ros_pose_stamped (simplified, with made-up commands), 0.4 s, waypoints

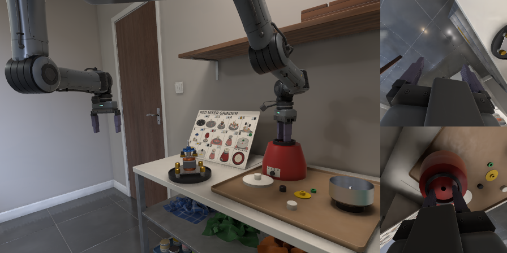R 398 -527 165, 0 0 -100, -99 -15 0, 42. L 381 234 231, 0 0 -100, -15 -99 0, 94. Base. Camera -559 -178 365, 99 5 -14, 5 -100 -5
right_pose: {position: {x: 0.3978, y: -0.5271, z: 0.1645}, orientation: {x: -0.759, y: 0.651, z: -0.002, w: 0.001}}
right_gripper: {position: 0.0417}
left_pose: {position: {x: 0.3807, y: 0.2339, z: 0.2307}, orientation: {x: 0.997, y: -0.077, z: -0.001, w: 0.001}}
left_gripper: {position: 0.0940}
base: {forward: 0.0000, left: 0.0000, turn_left: 0.000}

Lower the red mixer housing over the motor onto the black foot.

right_pose: {position: {x: 0.3985, y: -0.5272, z: 0.1513}, orientation: {x: -0.759, y: 0.651, z: -0.002, w: 0.001}}
right_gripper: {position: 0.0637}
left_pose: {position: {x: 0.3808, y: 0.2338, z: 0.2307}, orientation: {x: 0.997, y: -0.077, z: -0.001, w: 0.001}}
